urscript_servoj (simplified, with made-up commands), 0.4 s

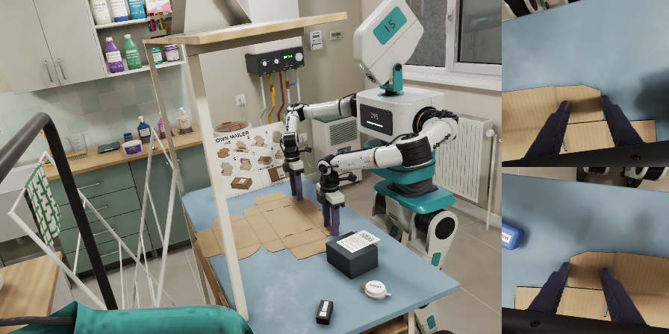R joints 84 48 -94 110 84 -79 65, 432 -187 15, 2 8 -100, 6 100 8, 53. L joints 97 36 -110 103 93 -69 62, 448 136 15, 0 -7 -100, 5 100 -7, 53. Torso joints 392. Base. Camera 1037 1250 773, -26 -90 -36, -93 33 -15
right: servoj([1.4595, 0.8444, -1.6407, 1.9132, 1.4696, -1.3751, 1.1325])
right: rq_move(149)
left: servoj([1.6843, 0.6263, -1.9203, 1.7942, 1.6298, -1.2091, 1.0846])
left: rq_move(149)
set_torso([0.392])
set_base([0.000, 0.000, 0.0000])

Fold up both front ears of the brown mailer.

right: servoj([1.4530, 0.8622, -1.6405, 1.9302, 1.4809, -1.3745, 1.1215])
right: rq_move(152)
left: servoj([1.6805, 0.6260, -1.9143, 1.8234, 1.6318, -1.1998, 1.1147])
left: rq_move(152)
